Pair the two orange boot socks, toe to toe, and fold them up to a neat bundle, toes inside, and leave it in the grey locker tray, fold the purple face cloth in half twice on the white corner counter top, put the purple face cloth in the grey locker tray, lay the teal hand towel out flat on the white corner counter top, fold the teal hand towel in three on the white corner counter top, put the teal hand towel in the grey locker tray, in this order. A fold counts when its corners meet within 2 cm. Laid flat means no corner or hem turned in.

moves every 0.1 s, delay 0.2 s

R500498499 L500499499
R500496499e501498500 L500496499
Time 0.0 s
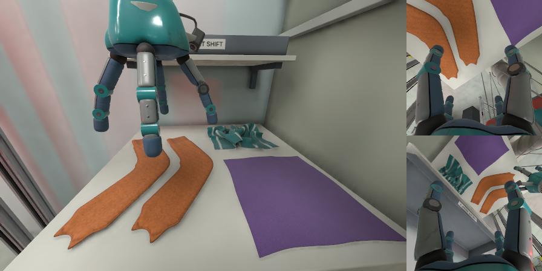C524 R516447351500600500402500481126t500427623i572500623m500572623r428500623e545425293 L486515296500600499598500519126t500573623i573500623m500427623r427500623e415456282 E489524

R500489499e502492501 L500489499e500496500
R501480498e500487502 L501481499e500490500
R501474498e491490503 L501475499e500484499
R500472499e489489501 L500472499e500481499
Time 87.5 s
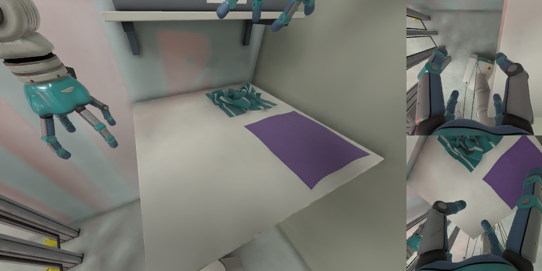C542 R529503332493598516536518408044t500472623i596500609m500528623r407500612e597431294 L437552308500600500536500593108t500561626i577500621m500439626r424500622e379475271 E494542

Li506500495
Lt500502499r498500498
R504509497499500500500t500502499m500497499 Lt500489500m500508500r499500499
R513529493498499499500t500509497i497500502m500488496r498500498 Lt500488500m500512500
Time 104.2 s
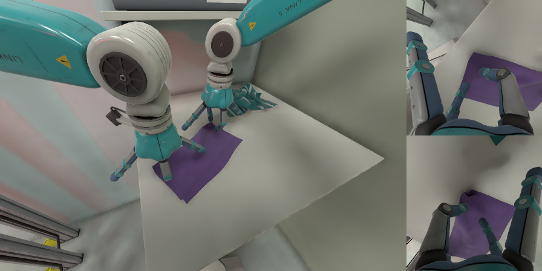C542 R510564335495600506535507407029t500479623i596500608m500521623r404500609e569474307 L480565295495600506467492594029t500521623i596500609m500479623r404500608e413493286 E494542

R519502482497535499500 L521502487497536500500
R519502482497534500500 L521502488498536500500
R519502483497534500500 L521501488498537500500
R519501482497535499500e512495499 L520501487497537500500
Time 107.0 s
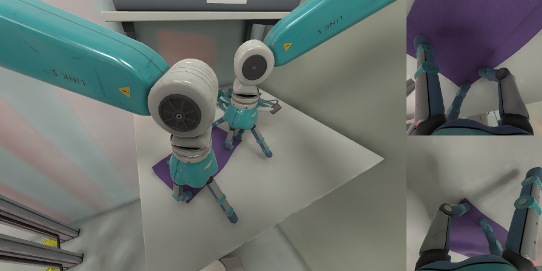C542 R524572322500600500438500422028t500480624i596500608m500521623r404500609e579474307 L496572287500600500566500575026t500520623i590500613m500481622r404500609e429492289 E494542

hold
Rt500504500m500497500 Lt500497501i506500495m500502501
R500501498t500504501m500497501 L501501501t500496501m500503501
R499500497m500497501 L502501502t500495500m500504500
R498501496t500504500m500496500 L502502502t500494500m500505500
R498501496t500505500m500495500 L501502501t500495500m500504500
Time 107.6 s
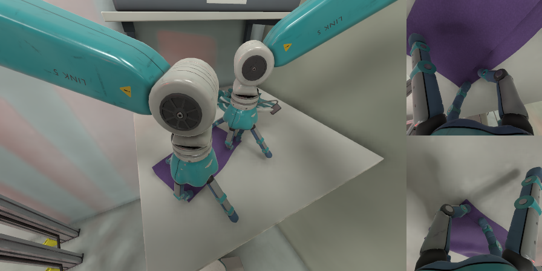C542 R524572322500600500438500422023t500483623i596500608m500519623r404500609e579474307 L497572287500600500566500575021t500517623i595500610m500483623r404500609e429492289 E494542

R498501496t500505500m500496500 L501501501t500495500m500504500
R498501496t500504500m500496500 L501501502t500495500m500504500
R498501496t500504500m500496500 L501501502t500495500m500504501
R499500496t500504501m500496501 L501501502t500495500m500504500
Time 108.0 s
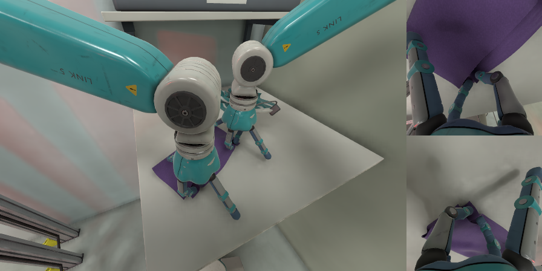C542 R523572321500600500438500422012t500489623i596500608m500514623r404500609e579474307 L498572288501600500566500575010t500511623i596500609m500488623r404500609e430492289 E494542

R499500497t500504501m500497501 Lt500495500m500504500
Rt500504500m500496500 Lt500495500m500504500
Rt500505500m500495500 Lt500500499m500505500
Rt500506500m500495500 L499502499t500494497m500508496
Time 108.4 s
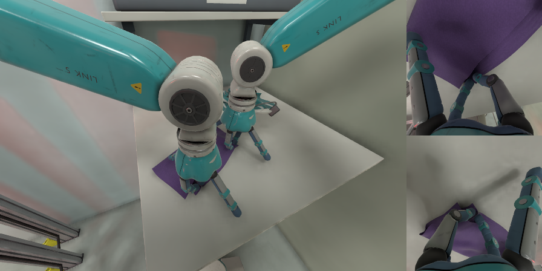C542 R522572320500600500438500422003t500494623i596500608m500509623r404500609e578474307 L498572289501600500566500575001t500506624i596500609m500491623r404500609e431492289 E494542

Rt500502499m500497499 Lt500483489i498500502m500523485r502500502
Rt500514491i498500501m500481488r501500501 Lt500473481i495500504m500532472r505500504
Rt500524482i496500503m500468475r504500503 Lt500472478i493500506m500535467r507500505
R501502499t500530476i495500504m500461464r506500505 Lr506500504
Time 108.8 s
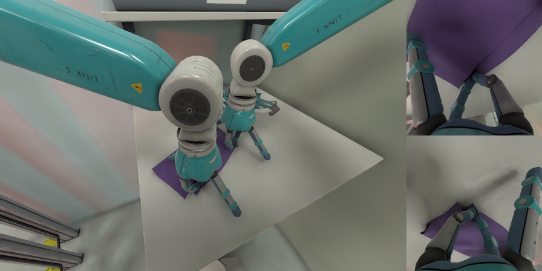C542 R522571320500600500438500422001t500495625i596500609m500509624r404500609e578474307 L498572289500600500566500575000t500505624i596500609m500493623r405500610e431492289 E494542

Ri495500504m500462465r505500504 Li495500504r505500504
Ri495500504m500463466r505500504 Li495500504r506500504
Ri495500504r505500504
R501500500i494500504r506500504 L498500499i497500502r506500504
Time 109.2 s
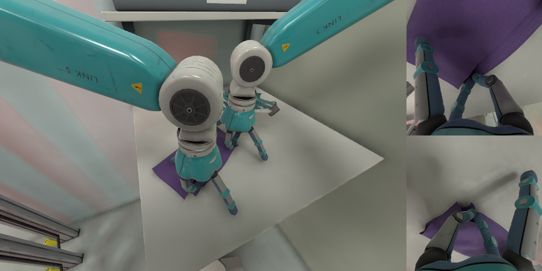C542 R522571320500600500438500421000t500496624i591500613m500507623r409500613e578474307 L498572289501600500566500575000t500505623i589500615m500493623r412500615e431492289 E494542

R497491502i494500504 L495491501500498500500r506500503
R493480505i494500504 L492480504500496500500
R491473506i494500503r504500502 L491473506500495500500i498500501
R492474505500499500500r504500502 L491474505500496500500r504500502
